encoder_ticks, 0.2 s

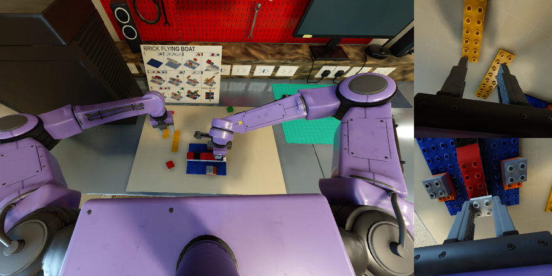R joints 99 29 62 124 61 78 -13, 340 -57 88, 0 -1 -100, 100 -7 0, 31. L joints 86 49 74 105 -73 -86 -87, 475 194 67, 0 0 -100, 18 -98 0, 47. Torso joints 840. Base. Head -1 63. Camera 113 0 685, 45 -1 -89, -2 -100 0
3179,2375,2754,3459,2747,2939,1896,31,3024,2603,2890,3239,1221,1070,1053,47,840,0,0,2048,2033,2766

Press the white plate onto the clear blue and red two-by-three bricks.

3169,2363,2751,3462,2738,2934,1909,0,3017,2607,2894,3165,1236,1083,987,47,840,0,0,2048,2034,2765
